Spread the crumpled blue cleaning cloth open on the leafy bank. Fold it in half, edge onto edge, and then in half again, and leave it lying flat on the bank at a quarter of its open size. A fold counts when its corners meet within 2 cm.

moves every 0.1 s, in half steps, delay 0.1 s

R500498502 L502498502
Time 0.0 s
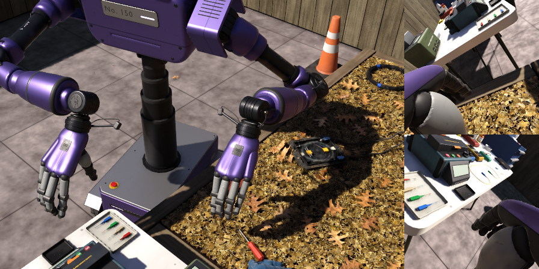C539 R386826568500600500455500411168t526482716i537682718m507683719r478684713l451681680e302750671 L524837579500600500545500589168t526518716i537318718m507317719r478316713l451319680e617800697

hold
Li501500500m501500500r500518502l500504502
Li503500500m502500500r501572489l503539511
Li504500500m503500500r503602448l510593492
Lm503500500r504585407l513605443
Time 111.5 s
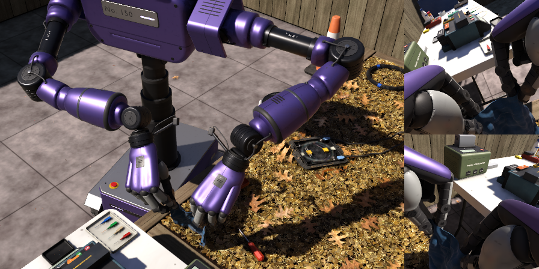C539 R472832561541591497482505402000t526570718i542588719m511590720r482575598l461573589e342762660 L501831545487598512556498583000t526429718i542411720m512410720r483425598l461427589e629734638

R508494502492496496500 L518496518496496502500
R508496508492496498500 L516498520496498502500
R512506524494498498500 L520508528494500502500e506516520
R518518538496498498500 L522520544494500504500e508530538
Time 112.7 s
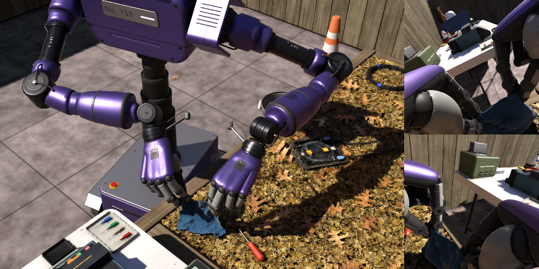C539 R482843581541590487485493401000t526570718i541588719m511589720r482575598l461573589e343776666 L514843567476596490552522582000t526429718i542411720m512410720r483425598l461427589e635770691

R522538550e514540522 L524544554492502504500
R524538548498498504500e510494496 L524542552492502504500
R520536544498498504500e508462478 L522540548492502506500
R518536544500498506500e512454472 L522542546494502506500
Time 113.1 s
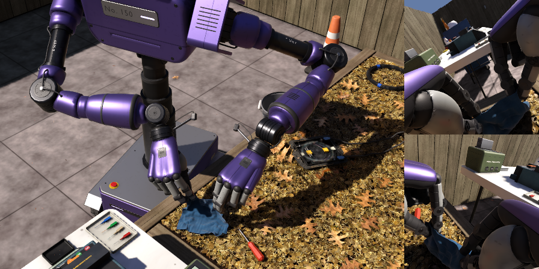C539 R488853592538591485487490401000t526570718i541588719m511589720r482575598l461573589e347781668 L519853578471594481552532579000t526429718i542411720m512410720r483425598l461427589e634769713

R516534540500498506500e516452474 L520540542496500504500
R516536538e520454476 L520540542496500504500
R516534536500496506500e522458478 L518536540496500504500
R516532536e526462480 L518538540496502504500
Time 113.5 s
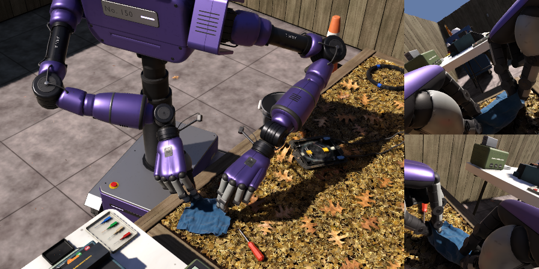C539 R491860600536592484487487402000t526570718i541588719m511589720r482575598l461573589e351775664 L522860586468592476551538577000t526429718i542411720m512410720r483425598l461427589e635765719

R514530534502498506500e526466484 L518534536496502504500
R512526530502498506500e526472488 L516530532498500504500
R510518522e518480492 L510522524500500502500
R506512516e510488494 L506514514500502500500
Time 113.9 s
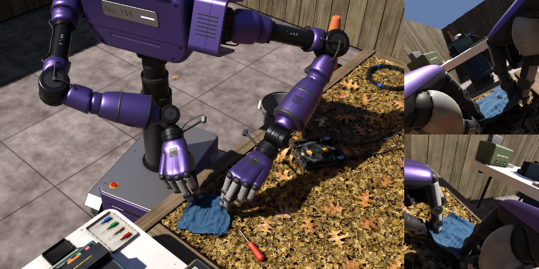C539 R494867606534593483489486402000t526570718i541588719m511589720r482575598l461573589e358768661 L525867593465589471550544575000t526430718i542411720m512410720r483425598l461427589e637758720

Re502492496 L504506506
R502500504500498502500
hold
hold
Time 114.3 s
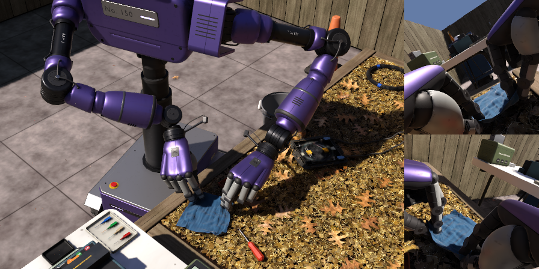C539 R494869608533593483490486402000t526570718i541588719m511589720r482575598l461573589e360767660 L526869595464589471550544574000t526430718i542411720m512410720r483425598l461427589e638757719

hold
hold
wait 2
R500496502
hold
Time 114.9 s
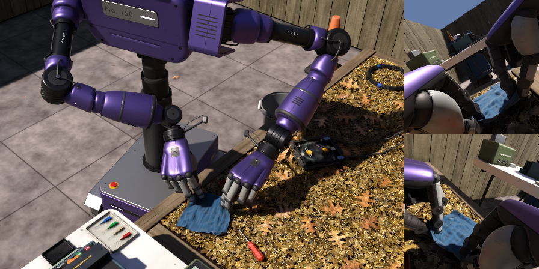C539 R494869608533593484490486401000t526570718i541588719m511589720r482575598l461573589e360766660 L526869595464589472550544575000t526430718i542411720m512410720r483425598l461427589e638757719

hold
R500500500
Rt502517494i498492497m499491495r500500501l501499501 Lt502482494i497509497m499509496r499500500
Rt501507497i499501499m499500497r500497504l502497504 Lt501492496i499499499m499501497r500503504l501501503
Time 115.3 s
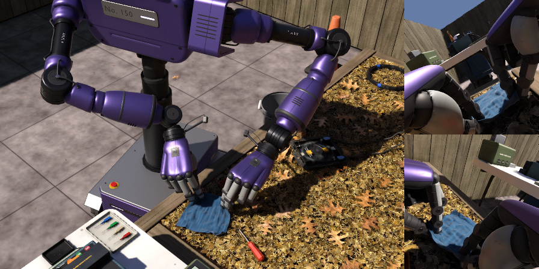C539 R494869608532593484490486401000t526570718i542588719m511589720r482575598l461573589e360766660 L526869595464589472550544575000t526430718i542411720m512410720r483425598l461427589e638757719

R502498504t500494499i500513500m500512499r500496511l502496510e488514506 L502498504502500498500t500507499i500488501m499489499r500503510l502504510
R504498506502498502500t500487500i500518500m500517499l501497509e486522510 L502498506506500496500t500513500i500483500m500483500r500503515l501503509
R504498508t500484501i500515500m500516501r500499506e488522510 L502496506508500494500t500516501i500483500m500483501r500502512
R504498508504498502500t500491501m500508501r500500504l500500503e488518508 L502494506510500494500t500509500i500492499m500492500r500501507l500500503
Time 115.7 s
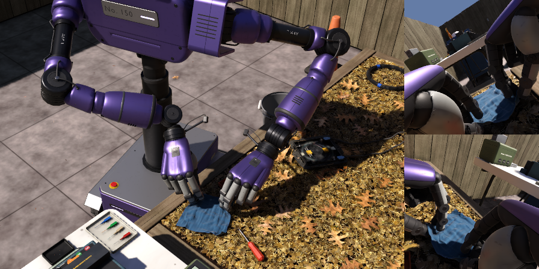C539 R495869609532594485491487401016t526561717i541603719m511603719r482571608l462569598e360768661 L526869596466591475551540576015t526438718i541398720m511397719r483429611l462430598e637757720

R506498510504498502500t500498500m500501500r500500504l501500503e488520508 L504494506512500492500r500500503l501500503
R506496510506496504500l501500503e490518508 L504496506514500490500m500501500l501500503e490532496
R506498512510496504500r500500504l501500503e490518508 L504496508516500488500l501500503
R506498512512498504500r500499503l501500503e494516508 L504496510522500486500e494534474
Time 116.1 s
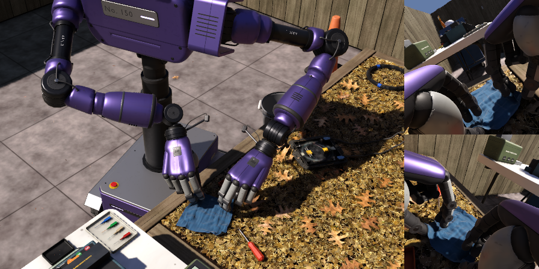C539 R496868611530595490494491401025t526557717i541607719m511607719r482571613l462569602e359772662 L527869597472595484554529579025t526444717i541393719m511392719r483430616l462430602e636759721

R506500514514498504500e494516508 L506496512524500484500l500501502e496534460
R508494514514496502500e494516508 L506494510524500482500e494540452
R506490516514496502500e492520508 L506488510522500482500e490546452
R506478514512498500500e490528514 L506476510520500486500l501500500e490546454
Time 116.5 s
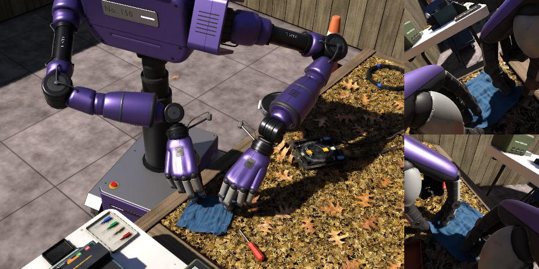C539 R497868615527596503497504400024t526557717i541607719m511607719r483570615l463569604e360776664 L529868601486599504556504583025t526444717i541393719m511393719r483430616l462431604e635766717

R502470510508500498500e486536518 L504468506516500490500e494534454
R498460504504500496500e480540522 L500458500510500494500e498522450
R492454494502502494500e474546526 L498452488506502496500e492532454
R486448484500504492500e472550532 L494448478502502498500e490534450
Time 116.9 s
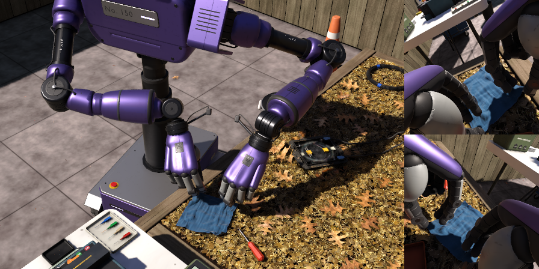C539 R497860616529595507496509400024t526557717i541607719m511607719r483570615l463569604e357783668 L530860601492599513555494583025t526444717i541393719m511393719r483430616l463431604e633771714

R480452472496506492500e468534522 L490448464498498500500
R476458462492506494500e468508508 L488456452498494502500
R476468454492506496500e470494498 L488466442496488504500
R476478448492506496500e476490496 L486476434494484504500
